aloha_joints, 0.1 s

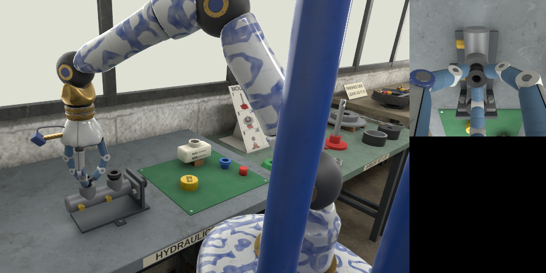R joints -37 29 15 92 -8 60 69, 389 362 940, 0 0 -100, 96 -26 0, 21, tips 0 -20 146, 15 8 146, -17 9 146. Torso joints 485. Camera -314 388 1315, 84 -39 -37, -40 -91 5
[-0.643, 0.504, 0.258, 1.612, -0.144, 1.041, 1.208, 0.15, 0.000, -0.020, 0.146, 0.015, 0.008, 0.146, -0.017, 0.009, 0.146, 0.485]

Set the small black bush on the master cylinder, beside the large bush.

[-0.643, 0.510, 0.256, 1.620, -0.146, 1.027, 1.209, 0.05, 0.000, -0.002, 0.137, -0.004, -0.003, 0.134, 0.005, -0.005, 0.132, 0.485]
